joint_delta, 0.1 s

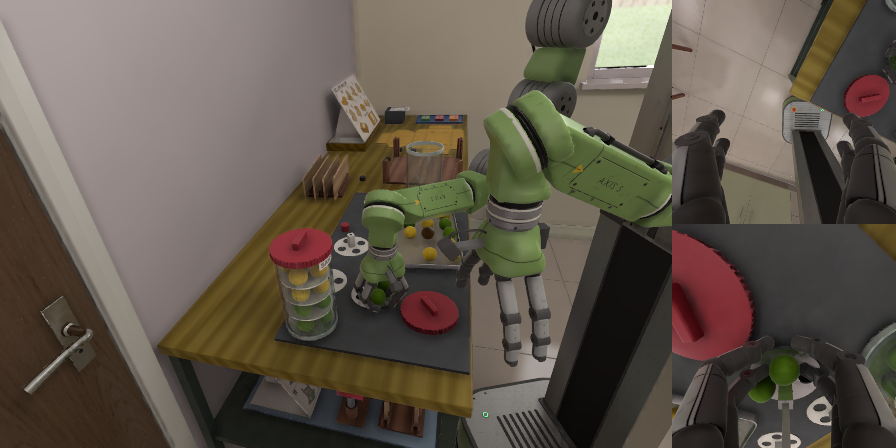R joints -21 11 17 70 131 122 149, 504 -66 37, 2 -12 -99, 99 15 0, 18, tips 18 -18 145, 18 16 144, -18 25 147, -18 -25 146. L joints 4 -45 96 67 105 165 -169, 402 223 246, 0 0 -100, 0 -100 0, 126, tips 18 74 147, 18 -74 147, -18 -74 147, -18 74 147. Torso joints 837. Base. Camera 646 591 632, -7 -87 -50, -99 13 -8

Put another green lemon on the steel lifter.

R500500500500500501500523t500488502i500514503m500505500r500495500 B500500500
